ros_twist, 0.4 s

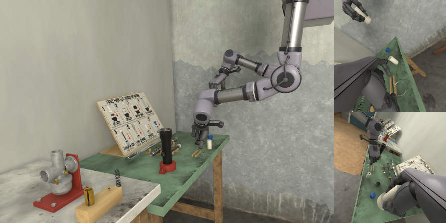R 421 -179 235, -1 2 -100, 50 86 1, 20, tips 15 27 124, 22 61 125, 5 62 124, -12 43 56, -28 40 51. L 408 147 50, 19 -2 -98, -27 96 -7, 30, tips 16 -15 109, 24 -77 110, 5 -43 74, -11 -40 66, -27 -37 59. Base. Camera 21 1158 415, 47 -86 -18, -88 -47 -6

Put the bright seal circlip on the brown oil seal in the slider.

right_twist: {linear: {x: 0.000, y: 0.000, z: 0.000}, angular: {x: 0.00, y: 0.00, z: 0.00}}
right_gripper: {position: 0.005}
right_thumb: {thumb_x: 0.000, thumb_y: 0.000, thumb_z: 0.000}
right_index: {index_x: 0.000, index_y: 0.000, index_z: 0.000}
right_middle: {middle_x: 0.000, middle_y: 0.000, middle_z: 0.000}
right_ring: {ring_x: 0.000, ring_y: 0.000, ring_z: 0.000}
right_little: {little_x: 0.000, little_y: 0.000, little_z: 0.000}
left_twist: {linear: {x: 0.009, y: -0.005, z: -0.018}, angular: {x: 0.00, y: -0.04, z: -0.03}}
left_gripper: {position: 0.030}
left_thumb: {thumb_x: 0.000, thumb_y: 0.000, thumb_z: 0.000}
left_index: {index_x: 0.000, index_y: 0.000, index_z: 0.000}
left_middle: {middle_x: 0.000, middle_y: 0.000, middle_z: 0.000}
left_ring: {ring_x: 0.000, ring_y: 0.000, ring_z: 0.000}
left_little: {little_x: 0.000, little_y: 0.000, little_z: 0.000}
cmd_vel: {linear: {x: 0.000, y: 0.000}, angular: {z: 0.000}}
